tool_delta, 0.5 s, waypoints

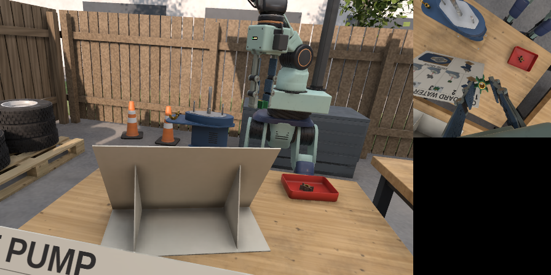R 155 125 706, 0 100 -1, 81 0 59, 40. Base. Camera 479, 2 33 94, 100 -7 0

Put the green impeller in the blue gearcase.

R694488454500501472499 B500500500
